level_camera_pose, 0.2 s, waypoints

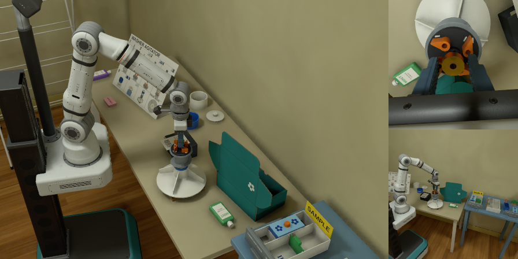R -43 1162 1383, 0 100 0, -4 0 100, 39. Base. Camera 1409, 1 62 78, 100 -1 0
R489791596500600500496500600039 B500500500

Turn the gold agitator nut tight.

R489790596500600500422500562039
